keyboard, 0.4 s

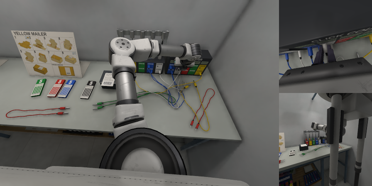R 276 497 579, 4 87 50, 100 -1 -7, 14. Base. Head 4 54. Camera 584, 0 81 59, 100 0 0

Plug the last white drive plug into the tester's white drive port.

> a1 r2 s1 z15
